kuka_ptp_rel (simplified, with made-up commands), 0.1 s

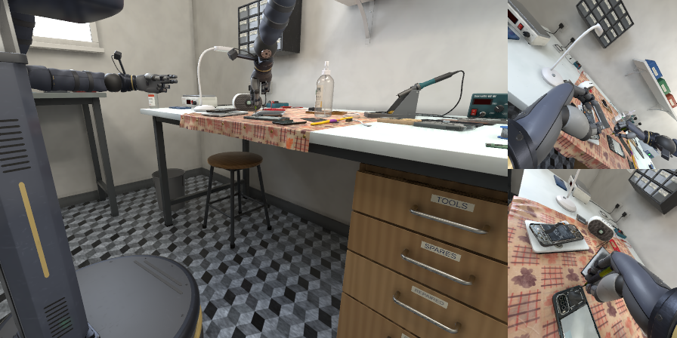R joints 91 34 -132 91 12 -11 89, 587 -112 816, 13 12 -98, 74 65 18, 2, tips 13 38 124, 24 57 125, 6 54 123, -10 42 56, -22 42 51. L joints -17 27 7 103 121 -36 -3, 469 231 905, 29 -96 0, -96 -29 0, 35, tips 15 -22 124, 24 -72 125, 6 -72 125, -10 -40 66, -22 -39 59. Torso joints 702. Base. Camera -222 -693 856, 77 56 -29, 59 -81 0

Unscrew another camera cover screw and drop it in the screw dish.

R: PTP_REL {A1 -0.17, A2 -0.19, A3 -0.20, A4 -2.44, A5 -1.26, A6 5.74, A7 -1.62}
R: GRIP(0.0)
L: GRIP(34.6)
